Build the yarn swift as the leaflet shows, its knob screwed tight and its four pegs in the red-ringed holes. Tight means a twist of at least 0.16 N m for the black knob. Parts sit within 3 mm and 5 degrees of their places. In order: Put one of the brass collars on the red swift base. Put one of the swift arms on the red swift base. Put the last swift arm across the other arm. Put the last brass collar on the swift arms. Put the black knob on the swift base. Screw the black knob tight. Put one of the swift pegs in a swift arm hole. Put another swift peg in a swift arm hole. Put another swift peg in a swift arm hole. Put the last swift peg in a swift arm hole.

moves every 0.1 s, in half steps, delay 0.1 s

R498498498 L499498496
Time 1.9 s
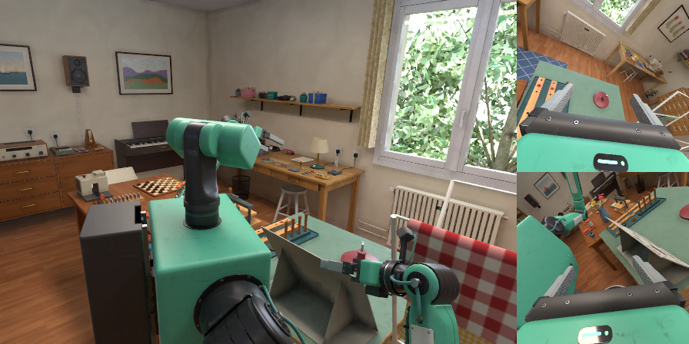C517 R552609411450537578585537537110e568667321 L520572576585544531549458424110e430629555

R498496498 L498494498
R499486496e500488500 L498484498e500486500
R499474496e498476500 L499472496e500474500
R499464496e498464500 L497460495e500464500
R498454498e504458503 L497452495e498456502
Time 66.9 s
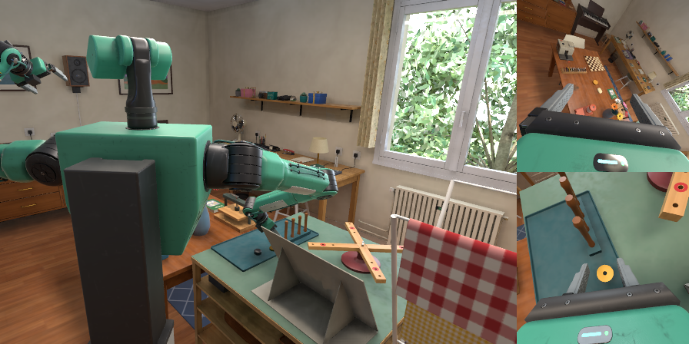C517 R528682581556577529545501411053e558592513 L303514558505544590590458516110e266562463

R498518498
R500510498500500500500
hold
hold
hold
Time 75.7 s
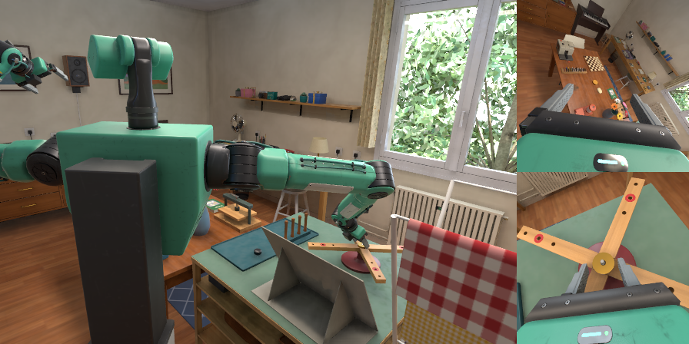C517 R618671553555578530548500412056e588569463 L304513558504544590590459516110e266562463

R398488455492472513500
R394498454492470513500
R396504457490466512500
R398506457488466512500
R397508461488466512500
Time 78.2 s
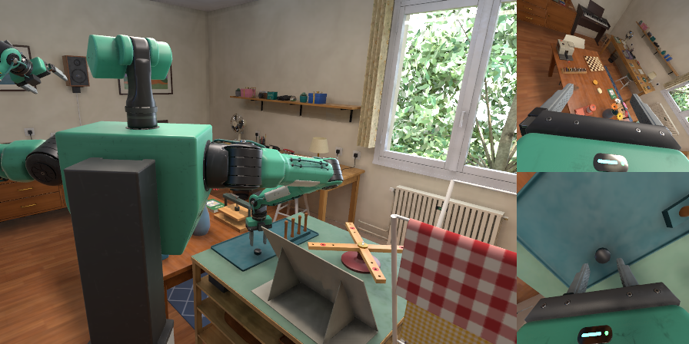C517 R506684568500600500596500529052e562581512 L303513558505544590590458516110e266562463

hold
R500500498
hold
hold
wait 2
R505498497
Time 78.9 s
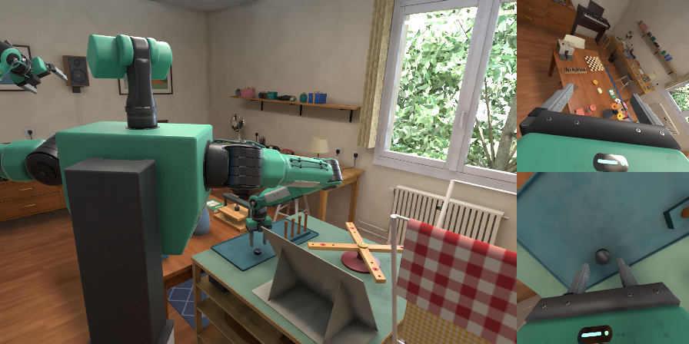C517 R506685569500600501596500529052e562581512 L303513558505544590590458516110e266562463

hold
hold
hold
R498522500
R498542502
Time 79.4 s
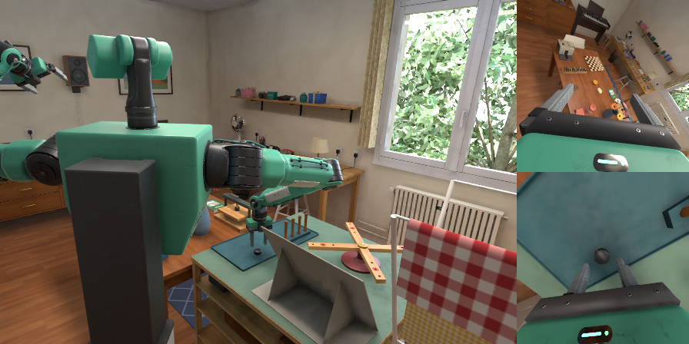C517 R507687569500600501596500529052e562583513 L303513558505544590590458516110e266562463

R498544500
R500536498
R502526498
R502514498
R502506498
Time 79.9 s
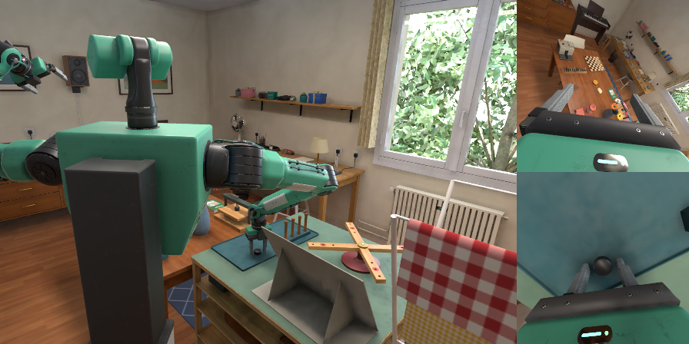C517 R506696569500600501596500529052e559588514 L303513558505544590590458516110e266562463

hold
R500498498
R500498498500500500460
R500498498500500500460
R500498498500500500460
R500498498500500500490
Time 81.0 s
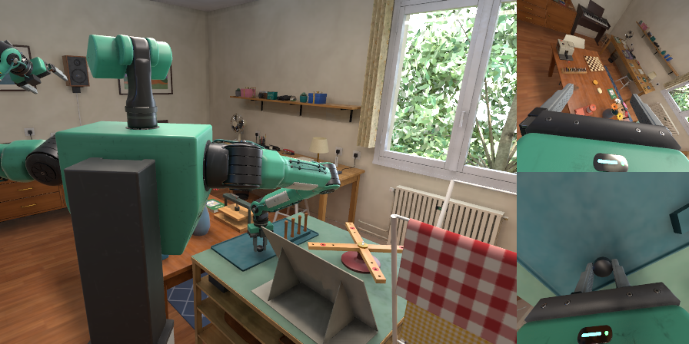C517 R512690570500600501593499537034e563583512 L303514558505544590590458516110e266562463

R581464513500464500500
R583472513500464500500
R583476513500466500500
R581478513500466500500
R579480512500464500500
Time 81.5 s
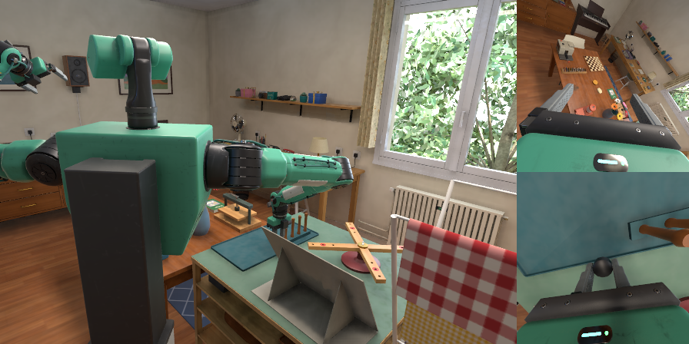C517 R534682573500600501576500566034e570577504 L303513558505544590590458516110e266562463

R581480511500464498500
R580480506500466498500
R581480502500466500500
R579480500500464500500e513486482
R578480498500464498500
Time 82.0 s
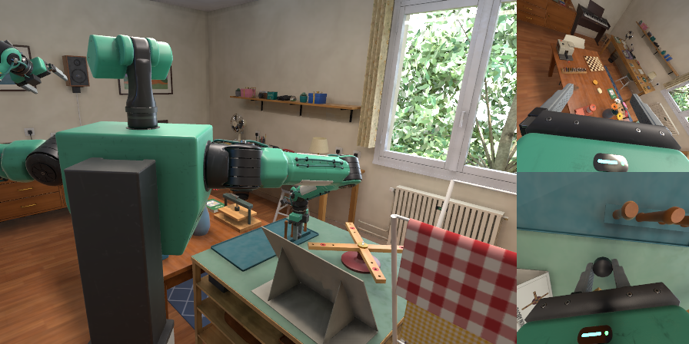C517 R556677575500600501549499587034e575574498 L303513558505544590590458516110e266562463

R578480494500464498500
R579480490500466500500
R578480486500466500500
R576480483500464500500
R577480479500464500500
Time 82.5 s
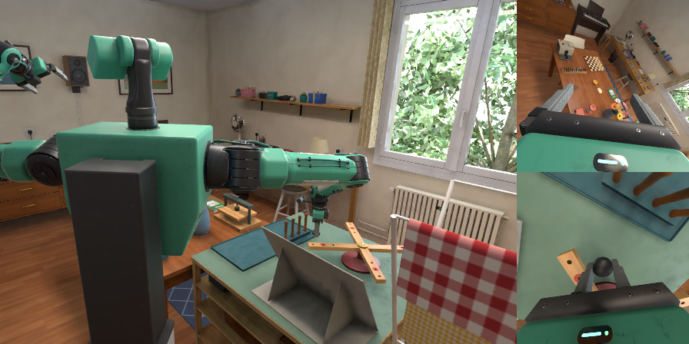C517 R578672573500600501517499599034e579572491 L304513558505544590590458516110e266562462

R576480475498464498500
R574480473498464498500
R574480471500466500500
R575482467500466500500
R575482465500464500500e508490479
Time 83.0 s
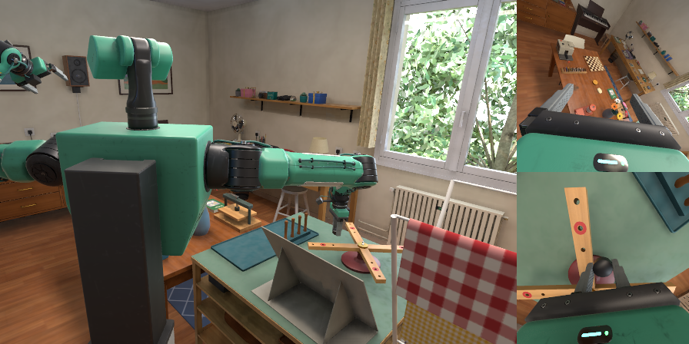C517 R599667565500600501483499599034e583570483 L304513558505544590590458516110e266562462

R575484467500464500500
R573488468500466498500
R569494468500468498500
R562498471500470500500
R545504478500478500500
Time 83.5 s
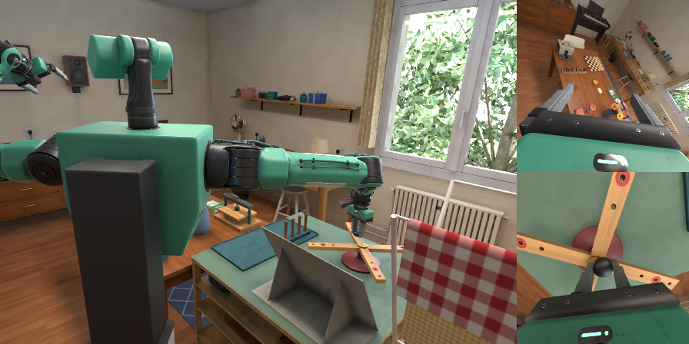C517 R619664557500600501453499588034e584570480 L304513558505544590590458516110e266562463

R527510487500486498500
R511510494
R502508498500498500500
R500502498
hold
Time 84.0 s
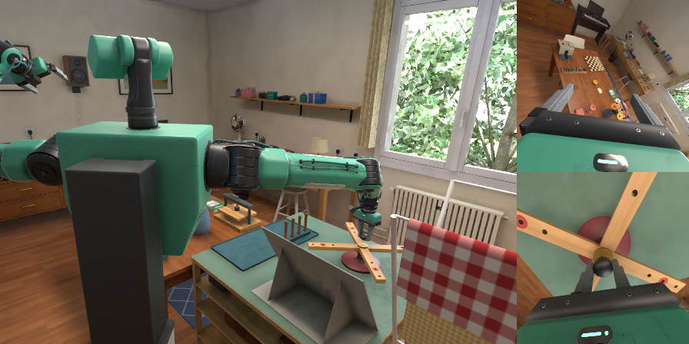C517 R623667555500600501447499585034e583572481 L304513558505544590590459516110e266562463

hold
hold
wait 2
R496496499
hold
hold
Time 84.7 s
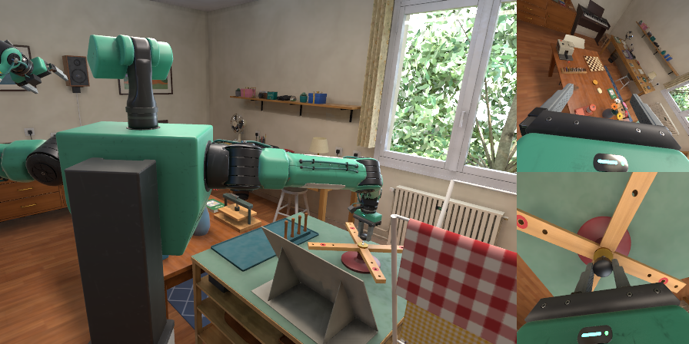C517 R622667555500600501447499585034e584572480 L304513558505544590590459516110e266562463

hold
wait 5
R498500498
R498504498
R498508500
R498510500
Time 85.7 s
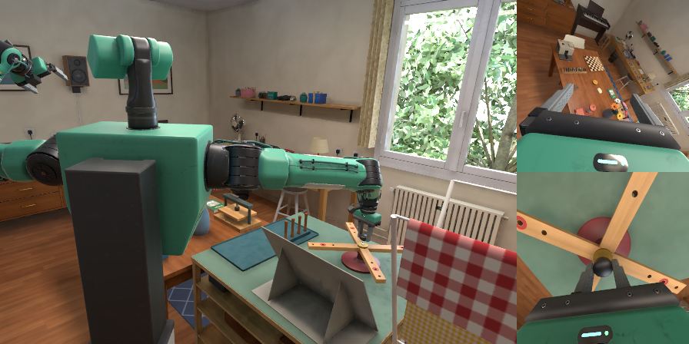C517 R622668555500600501447499585034e583572481 L304513558505544590590459516110e266562463

R498510500
R498510498
R498512498
R498514498
hold
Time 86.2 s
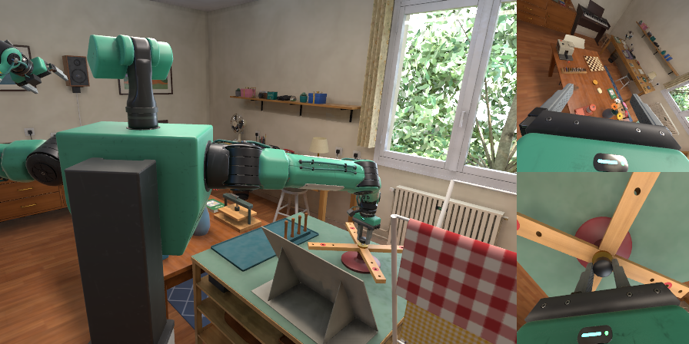C517 R622672555500600501447499585034e582574482 L304513558505544590590459516110e266562463

hold
R498502498500542500500
R498502498500586502500
R498502498500600502500e496496511
R498502498500600500500
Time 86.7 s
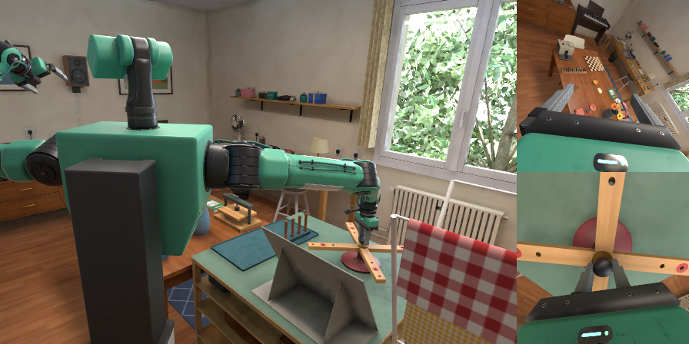C517 R622672555500600501496499600034e582574483 L303513558505544590590458516110e266562463

R498502498500602500500
R498502498500602502500
R498502498502602502500
R498500498502602500500
R498500500500602502500
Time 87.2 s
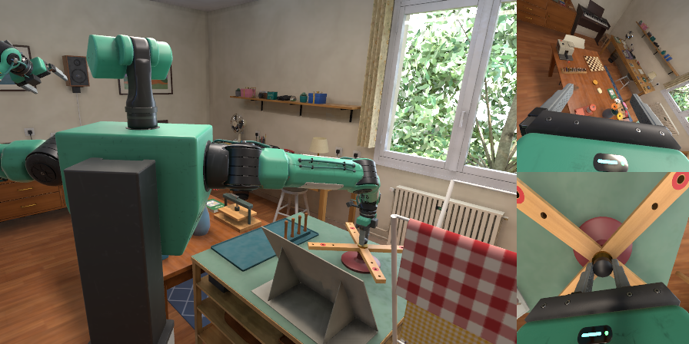C517 R622672555500600501580499560034e582573483 L303513558505544590590458516110e266562463

R498500500500602502500
R498500500502602500500e499496508
R500500500502600500500
R500500500500600502500
R500500500502600500500
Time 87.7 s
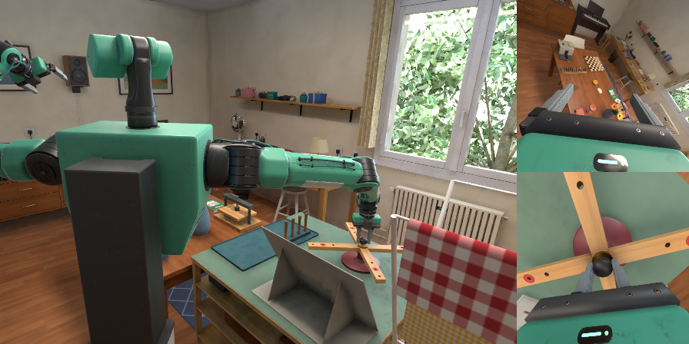C517 R622672555500600500595500468034e582572484 L303513558505544590590458516110e266562463

R500500500502600500500
R500500500502602500500
R502500500502602500500e497494506
R502500498502600500500
R502500498502600500500
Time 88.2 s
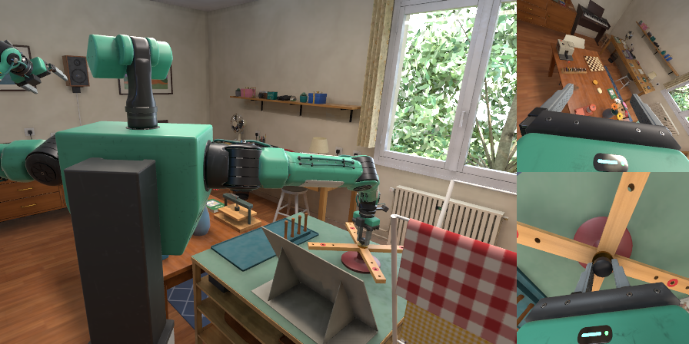C517 R622672555500600500527500404034e582571485 L303513558505544590590458516110e266562463

R502500498502600500500
R502500498502600500500
R502500498502602500500
R502500498502602500500e497492508
R503498496502600500500
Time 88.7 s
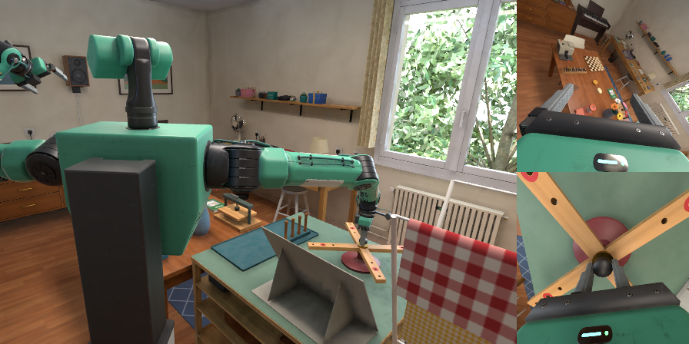C517 R622672555499600500436500423034e581570486 L303513558505544590590458516110e266562463

R503498496500600500500
R503498496500602500500
R501498496500602498500
R501498496500594500500
R501498496500556500500
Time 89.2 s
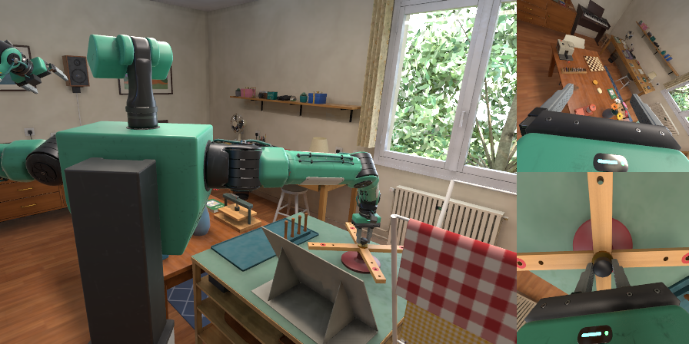C517 R622672556499600501400499507034e581569487 L304513558505544590590459516110e266562463

R501498496500518498500
R501498496500504500500
hold
hold
R501498496500500500511
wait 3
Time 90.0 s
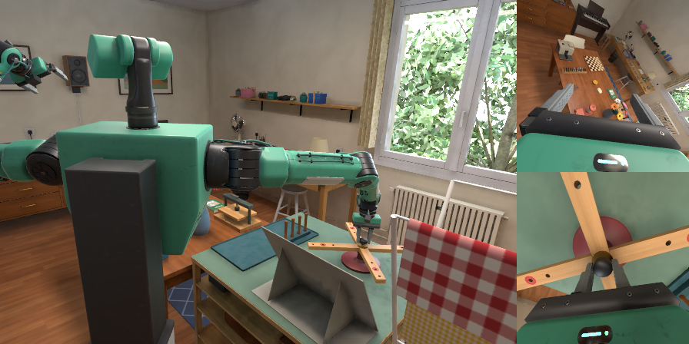C517 R622672556500600501401499516034e581569487 L304513558505544590590458516110e266562463

hold
hold
R498498498500492500500
R498498498500454500500
R498498498500412498500
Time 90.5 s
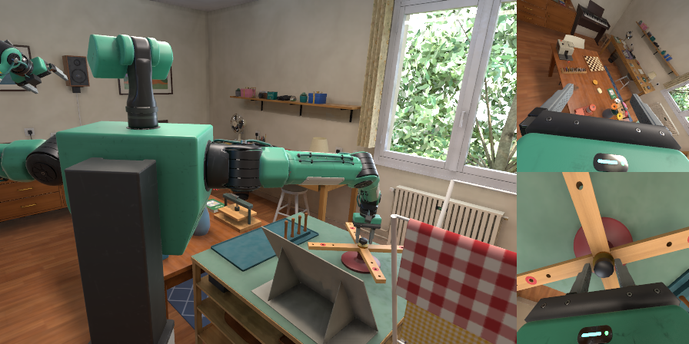C517 R622672555500600501400500509045e581570486 L304513558505544590590459516110e266562463

R498498500500396498500
R498498500500394500500
R498498498500392500500e499502508
R498498498500392500500
R498496500500394500500
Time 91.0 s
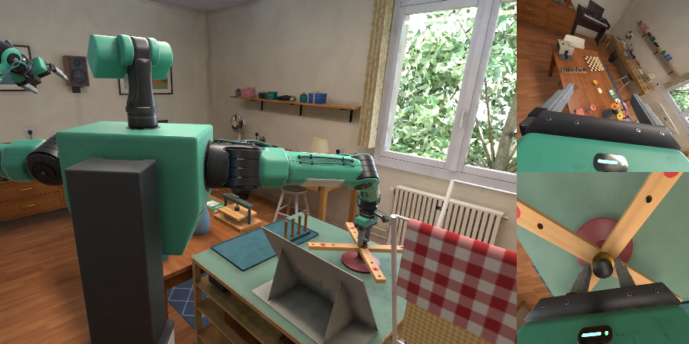C517 R622672555500600501439500421045e582570486 L304513558505544590590459516110e266562463

R500498498500394500500
R500498498502394498500
R498498498502394498500
R498498498500392500500
R498498500500392500500
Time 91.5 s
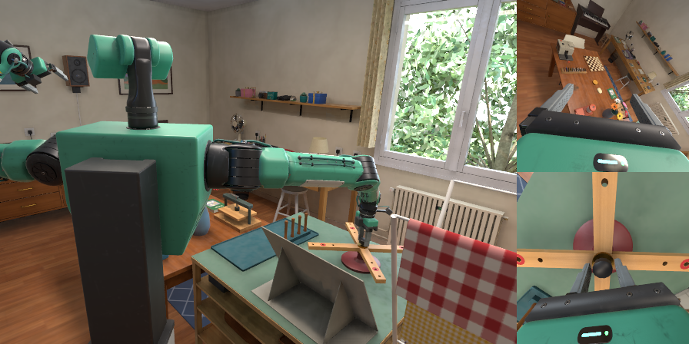C517 R622672555500600501535501407045e582572485 L304513558505544590590459516110e266562463

R498498500500394500500
R498498498500394500500
R500498498500392498500e499502504
R500498498500394498500
R498496498500394500500
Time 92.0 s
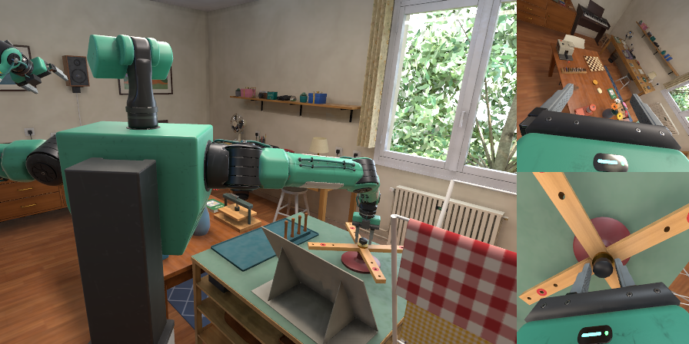C517 R622673555500600500598500483045e582573484 L304513558505544590590459516110e266562463

R498498498500392500500
R498498498500394500500
R498498498500394500500e498500502
R500498498500392500500
R500498500500392500500
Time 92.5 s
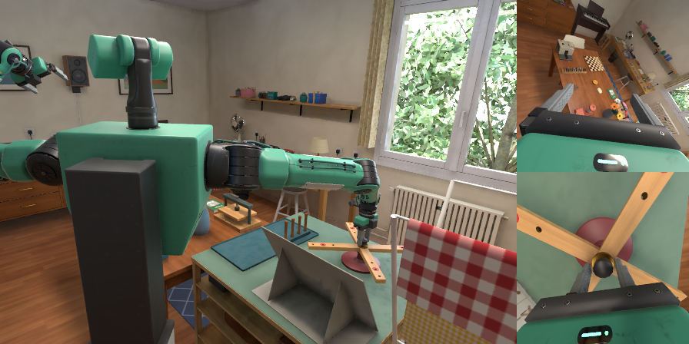C517 R622672555500600501566499575045e582573484 L304513558505544590590459516110e266562463

R498498498500394500500
R498498498500394500500
R498498498500394500500
R498498498500394500500
R500498498500394500500e497500506
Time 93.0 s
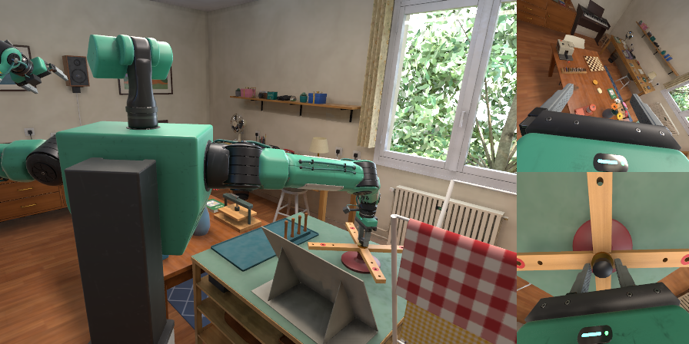C517 R622672555500600501470499595045e582575483 L304513558505544590590459516110e266562463

R500498498500400500500
R498498500500438500500
R498498498500480500500
hold
R500498498500500500460
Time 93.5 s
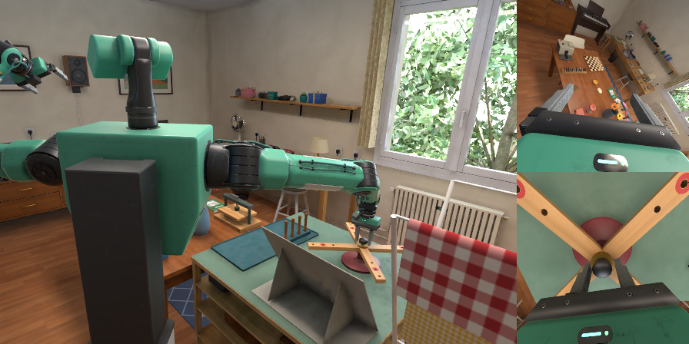C517 R622672555500600501422499563045e582575483 L304513558505544590590459516110e266562463

R500498498500500500460
R498498498500500500465
hold
R498498498500508500500
R498498498500546500500
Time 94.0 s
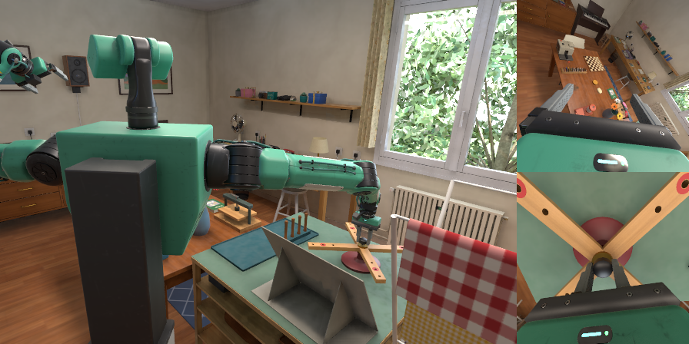C517 R622672555500600501424499565034e582575483 L304513558505544590590459516110e266562463

R498498498500586500500
R498498498500604500500
R498498500500606500500
R498498500500606500500e497494508
R498498500500608500500
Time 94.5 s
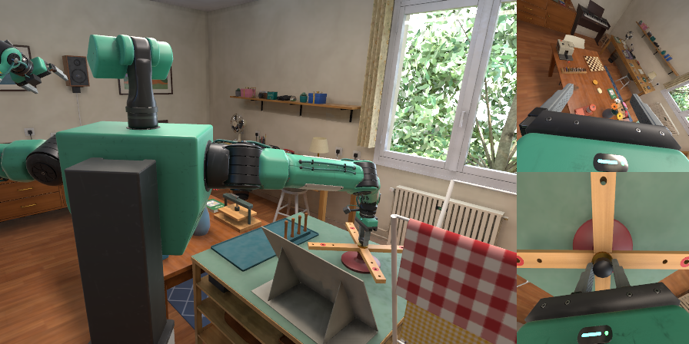C517 R622673555500600501507499600034e582574483 L304513558505544590590459516110e266562463

R498498500500608500500
R498498500500606500500
R498498500500606500500
R498498500502608500500
R498498500502608500500e499494508
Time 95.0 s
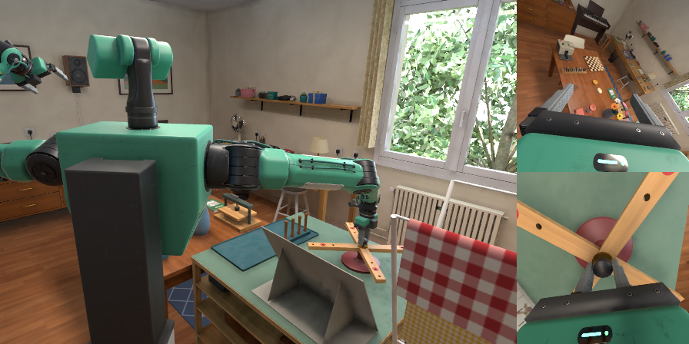C517 R622673555500600501589499545034e582574483 L304513558505544590590459516110e266562463

R498498500500606502500
R498498500502606500500
R498498500502606500500
R500498500502608502500
R500498500502608500500
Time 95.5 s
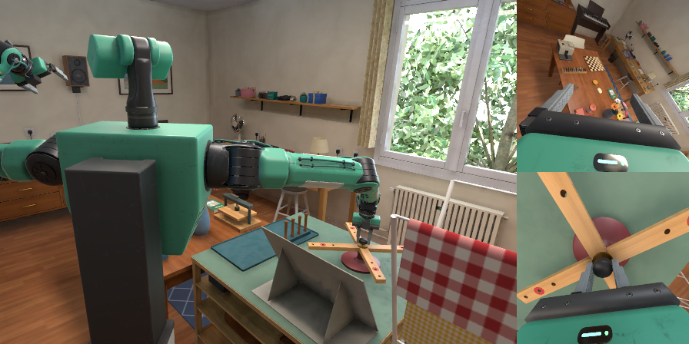C517 R622673555500600500585500447034e582572485 L304513558505544590590459516110e266562463

R500498500502606500500
R500498500502606500500e498494510
R500498500502608500500
R500498500502608500500
R500498500502606500500
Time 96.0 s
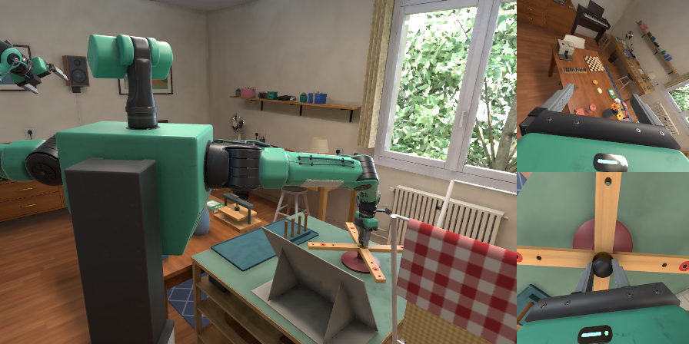C517 R622673555500600500499500400034e582571486 L304513558505544590590458516110e266562463

R500498498502606500500
R500498498502608500500
R500498498502608500500
R500498498502606500500e498492512
R500498498502606500500
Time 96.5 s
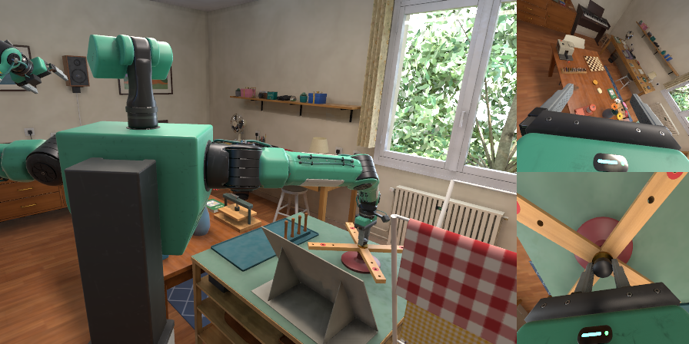C517 R622673555500600500414500449034e581570487 L304513558504544590590459516110e266562463

R500498498500608500500
R500498498500600500500
R500498498500562500500
hold
hold
